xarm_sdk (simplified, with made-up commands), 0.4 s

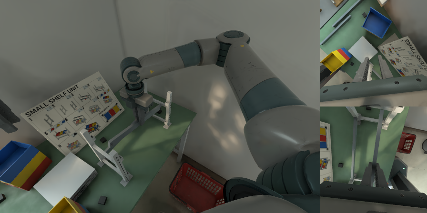R 527 -126 212, -1 0 -100, -85 -53 1, 12. L 585 278 348, 0 0 -100, 100 0 0, 32. Base. Head -26 45. Camera 130 -35 702, 64 -31 -71, -44 -90 0
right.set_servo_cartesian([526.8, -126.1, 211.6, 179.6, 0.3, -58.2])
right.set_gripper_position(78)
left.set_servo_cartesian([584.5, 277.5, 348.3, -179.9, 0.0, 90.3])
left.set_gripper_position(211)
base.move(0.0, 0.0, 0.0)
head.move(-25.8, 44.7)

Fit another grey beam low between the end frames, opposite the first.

right.set_servo_cartesian([517.0, -132.1, 129.0, 179.7, 0.3, -58.2])
right.set_gripper_position(0)
left.set_servo_cartesian([584.4, 277.6, 348.3, -179.9, 0.1, 90.3])
base.move(0.0, -0.1, 0.0)
